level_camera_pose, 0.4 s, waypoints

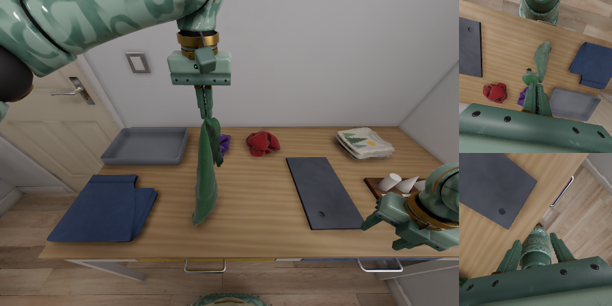R 380 427 129, 0 100 -1, 75 0 -66, 57. L -54 200 326, -1 100 0, -100 -1 0, 3. Base. Head 0 46. Camera 598, 0 72 70, 100 0 0
R595607282500600499575500434057 L487550332499600500400499500003 B500500500 E500500

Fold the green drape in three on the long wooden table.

L487546331499600500400499500001
